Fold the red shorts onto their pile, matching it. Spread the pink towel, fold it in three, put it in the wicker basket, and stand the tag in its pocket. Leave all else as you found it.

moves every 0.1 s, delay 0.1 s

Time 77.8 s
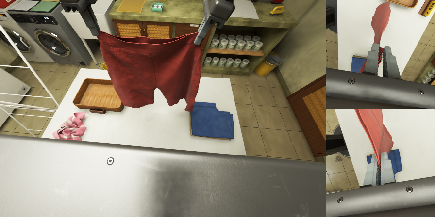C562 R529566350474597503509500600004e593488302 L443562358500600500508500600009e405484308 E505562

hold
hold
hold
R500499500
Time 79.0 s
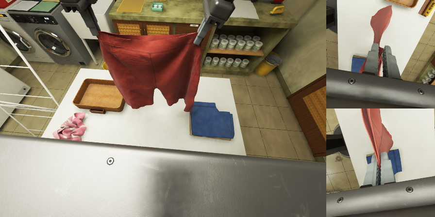C562 R529566351474597503509500600004e593488302 L443562358500600500508500600009e404484308 E505562

hold
hold
hold
hold
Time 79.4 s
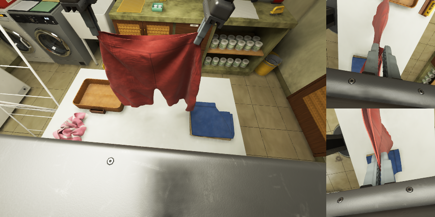C562 R529566351474597503509500600004e593488302 L443562358500600500508500600009e404484308 E505562

hold
hold
hold
hold
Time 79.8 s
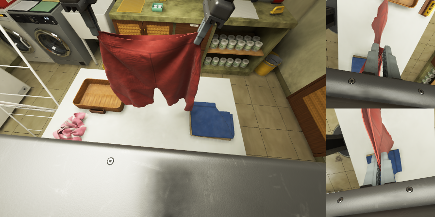C562 R529566351474597503509500600004e593488302 L443562358500600500508500600009e404484308 E505562

hold
hold
hold
hold
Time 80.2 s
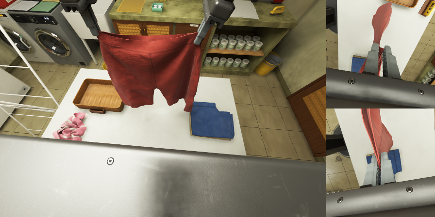C562 R529566351474597503509500600004e593488302 L443562358500600500508500600009e404484308 E505562

hold
hold
hold
hold
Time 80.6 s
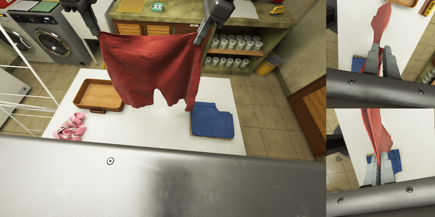C562 R529566351474597503509500600004e593488302 L443562358500600500508500600009e404484308 E505562

hold
hold
hold
hold
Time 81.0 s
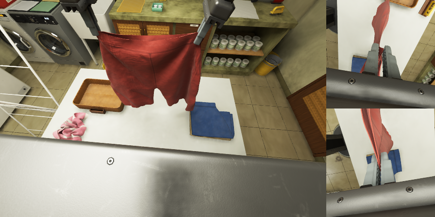C562 R529566351474597503509500600004e593488302 L443562358500600500508500600009e404484308 E505562

hold
hold
hold
hold
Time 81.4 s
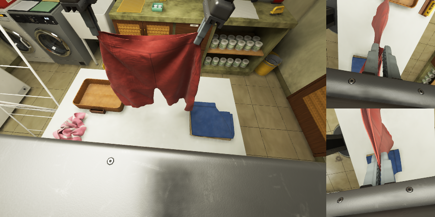C562 R529566351474597503509500600004e593488302 L443562358500600500508500600009e404484308 E505562

hold
hold
hold
hold
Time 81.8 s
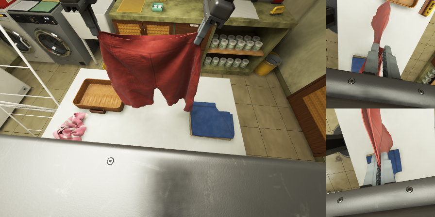C562 R529566351474597503509500600004e593488302 L443562358500600500508500600009e404484308 E505562

hold
hold
hold
hold
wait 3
